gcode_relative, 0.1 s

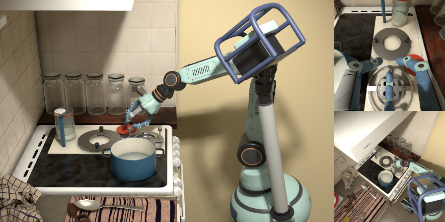R 468 -66 1009, 72 0 -70, -35 -86 -36, 36, tips 0 -26 146, 23 13 147, -22 13 146. Base. Camera 330 1654 1898, -1 -90 -44, -100 0 0

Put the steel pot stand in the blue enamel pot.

G91 G1 X-1.2 Y-0.1 Z-9.1 A0.0 B0.0 C0.0 S28.9
M100 (thumb) 0.0 -2.0 1.0
M100 (index) 4.0 3.0 2.0
M100 (middle) -4.1 2.0 1.0
